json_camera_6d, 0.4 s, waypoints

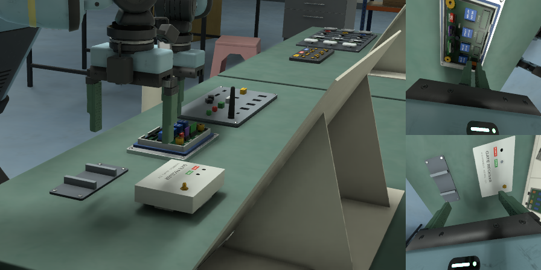R -106 -10 1003, -4 95 30, 92 15 -35, 109. L -60 -50 1333, -4 95 29, -92 -15 35, 10. Base. Camera 412, 5 -95 -30
{"right": {"position": [-0.106, -0.010, 1.003], "rotation": [0.381, -0.262, 0.887, 0.924, 0.147, -0.354], "gripper": 0.109}, "left": {"position": [-0.060, -0.050, 1.333], "rotation": [-0.379, 0.256, -0.889, -0.924, -0.151, 0.350], "gripper": 0.010}, "base": [0.000, 0.000, 0.000]}

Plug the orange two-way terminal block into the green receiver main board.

{"right": {"position": [-0.106, -0.010, 1.003], "rotation": [0.377, -0.261, 0.889, 0.925, 0.146, -0.350], "gripper": 0.109}, "left": {"position": [-0.061, -0.041, 1.336], "rotation": [-0.379, 0.256, -0.889, -0.924, -0.151, 0.350], "gripper": 0.000}, "base": [0.000, 0.000, 0.000]}
